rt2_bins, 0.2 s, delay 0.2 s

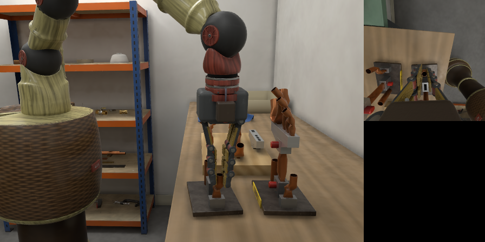R 657 -342 101, -2 7 -100, -97 -25 0, 13. Camera 691 -920 345, -18 96 -22, 98 18 -2

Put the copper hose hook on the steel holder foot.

0 128 127 128 128 128 128 255
